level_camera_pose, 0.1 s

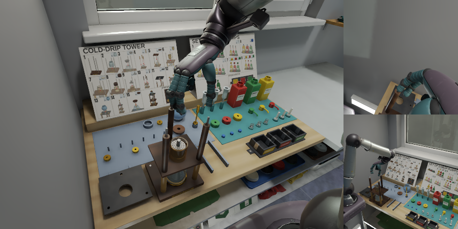R 69 250 351, 11 95 -30, -90 -3 -43, 63, tips 15 8 124, 24 86 126, 6 86 125, -10 40 66, -21 39 59. Base. Camera 1383, 4 63 78, 100 -6 0
R517563338511595470410497457063t500500500i500500500m500500500r500500500l500500500 B500500500

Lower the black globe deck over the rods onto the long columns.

R502565333510595471409497458063i500500499r500500499
